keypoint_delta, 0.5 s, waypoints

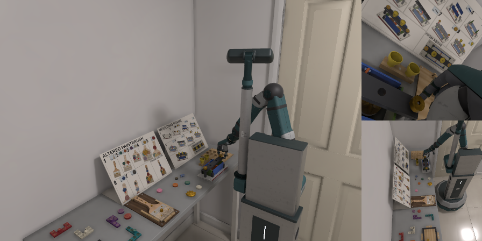R 257 785 1507, 0 100 0, -57 0 82, 20, tips 16 26 124, 16 78 127, 6 43 74. Base. Camera 870, -1 33 94, 100 3 0

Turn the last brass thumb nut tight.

R488501532496500504502501496t500500500i499489499m500500500 B501500499
